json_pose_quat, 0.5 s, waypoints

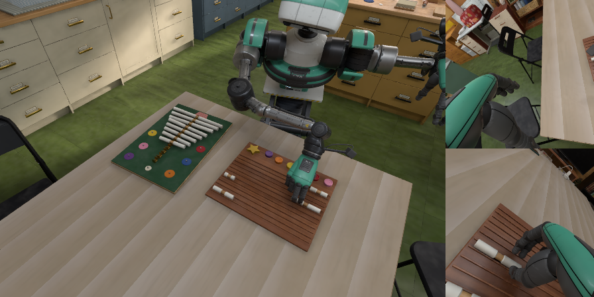R 652 71 44, 8 -1 -100, 95 -30 8, 19, tips 15 29 125, 24 64 126, 7 64 126, -10 40 66, -22 39 59. L 454 367 318, 0 0 -100, -98 -18 0, 96, tips 15 12 123, 21 -106 124, 4 -106 125, -13 -107 122, -28 -104 102. Base. Camera 1214 -52 760, -69 -17 -70, -26 97 2
{"right": {"position": [0.652, 0.071, 0.044], "rotation": [0.028, 0.805, 0.592, 0.029], "gripper": 0.019, "thumb": [0.015, 0.029, 0.125], "index": [0.024, 0.064, 0.126], "middle": [0.007, 0.064, 0.126], "ring": [-0.010, 0.040, 0.066], "little": [-0.022, 0.039, 0.059]}, "left": {"position": [0.454, 0.367, 0.318], "rotation": [0.001, 0.770, -0.638, 0.001], "gripper": 0.096, "thumb": [0.015, 0.012, 0.123], "index": [0.021, -0.106, 0.124], "middle": [0.004, -0.106, 0.125], "ring": [-0.013, -0.107, 0.122], "little": [-0.028, -0.104, 0.102]}, "base": [0.000, 0.000, 0.000]}

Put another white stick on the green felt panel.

{"right": {"position": [0.653, 0.071, 0.023], "gripper": 0.020, "index": [0.024, 0.063, 0.126], "little": [-0.021, 0.039, 0.059]}, "left": {"position": [0.454, 0.366, 0.318]}}
